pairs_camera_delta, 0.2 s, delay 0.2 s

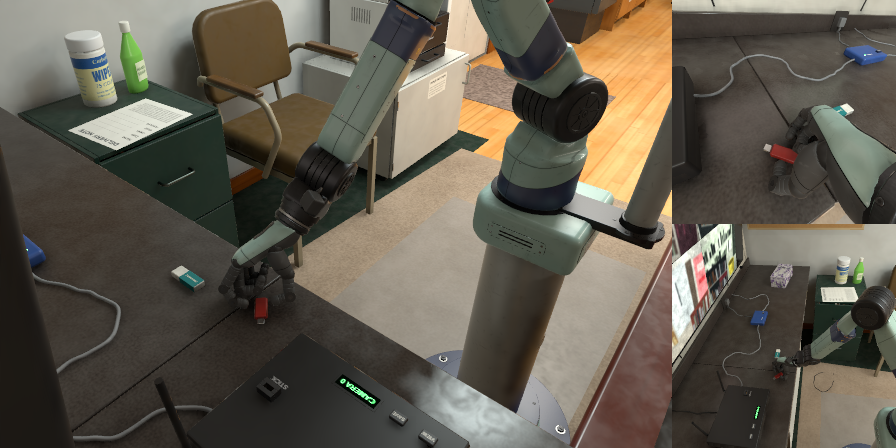R -117 132 803, 5 99 13, -99 6 -8, 20, tips 17 23 106, 17 72 107, 6 43 74, -10 41 66, -21 39 60. Camera 590, 0 -81 -59

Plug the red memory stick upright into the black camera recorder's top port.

position x=+0 y=+8 z=+7 grip=+1 thumb thumb_x=+0 thumb_y=-1 thumb_z=+0 index index_x=+0 index_y=-1 index_z=+1 middle middle_x=+0 middle_y=+0 middle_z=+0 ring ring_x=+0 ring_y=+0 ring_z=+0 little little_x=+0 little_y=+0 little_z=+0
